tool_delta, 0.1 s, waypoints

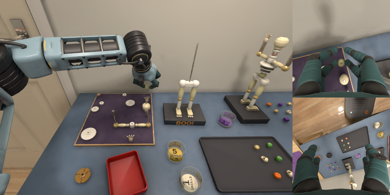R 375 105 127, 0 100 0, -94 0 34, 112, tips 19 -66 131, 19 66 131, -19 66 131, -19 -66 131. L 7 303 502, 14 81 57, 97 0 -24, 15, tips 19 15 131, 19 -16 131, -19 -17 132, -19 17 132. Base. Head 20 37. Camera 403, 0 61 80, 100 0 0

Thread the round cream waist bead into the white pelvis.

R500500500500500500500i500500500m500500500r500500500 L505517456492500511501t500500500i500500500m500504498r500496498 B500500500 E495501
